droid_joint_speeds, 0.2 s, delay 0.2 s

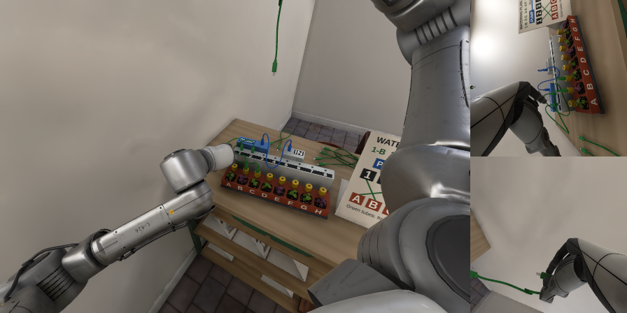R joints 97 78 -48 122 59 -104 3, 589 -365 622, 41 -76 -50, 88 47 0, 0, tips 18 39 122, 19 61 123, 7 48 68, -11 46 60. L joints 53 10 -64 112 13 -66 -13, 563 -211 174, 76 -12 -64, 11 99 -5, 74, tips 9 10 133, 16 -113 134, 7 -47 81, -11 -44 71. Torso joints 702. Base. Head -28 42. Camera 129 -42 607, 65 -35 -67, -47 -88 0

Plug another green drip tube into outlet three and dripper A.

[0.00, 0.00, 0.00, 0.00, 0.00, 0.00, 0.00, 1.00, 0.000, 0.000, 0.000, 0.000, 0.000, 0.000, 0.000, 0.000, 0.000, 0.000, 0.000, 0.000, 0.00, 0.00, 0.00, 0.00, 0.00, 0.00, 0.00, 0.29, 0.000, 0.000, 0.000, 0.000, 0.000, 0.000, 0.000, 0.000, 0.000, 0.000, 0.000, 0.000, 0.000, 0.000, 0.000, 0.00, 0.00, 0.00]
